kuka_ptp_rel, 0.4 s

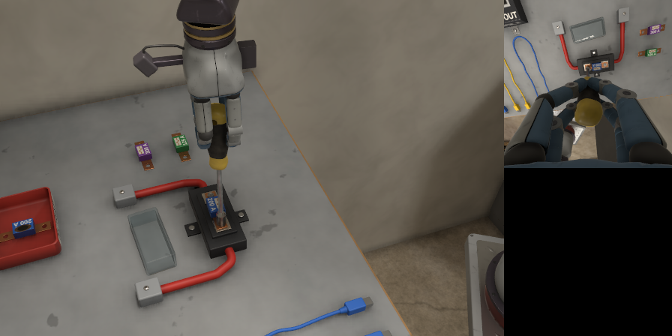R joints -4 13 94 0 74 69, 816 29 219, -1 -1 -100, 41 -91 0, 0, tips 19 -8 145, 18 7 147, -18 13 148, -18 -9 147. Torso joints 307. Base. Camera 643 572 715, 16 -69 -70, -97 -23 0

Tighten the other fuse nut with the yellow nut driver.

PTP_REL {A1 0.10, A2 0.04, A3 -0.06, A4 0.18, A5 0.10, A6 8.82}
